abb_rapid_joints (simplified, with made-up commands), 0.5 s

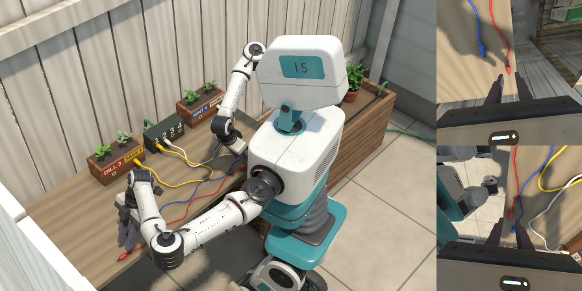R joints 107 5 -107 112 -70 91 23, 287 -69 74, -8 -38 -92, 98 -21 0, 32. L joints 109 76 -114 116 -109 94 -62, 406 463 74, 8 38 -92, -98 21 0, 32. Torso joints 362. Base. Camera -405 1078 1511, 40 -57 -71, -83 -55 -2
T_ROB_R: MoveAbsJ [107.1,5.4,-107.0,112.2,-70.2,90.8,22.8], v10, fine, tool0;
T_ROB_R: g_MoveTo 32.4;
T_ROB_L: MoveAbsJ [108.9,75.8,-114.0,115.8,-108.5,93.5,-62.4], v10, fine, tool0;
T_ROB_L: g_MoveTo 32.2;
Set_torso [362.3];
Set_base [0.0,0.0,0.0];

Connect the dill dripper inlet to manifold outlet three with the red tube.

T_ROB_R: MoveAbsJ [102.6,8.4,-111.6,115.5,-78.2,84.1,24.5], v100, fine, tool0;
T_ROB_L: MoveAbsJ [103.1,76.7,-115.5,111.4,-109.7,84.6,-64.9], v100, fine, tool0;
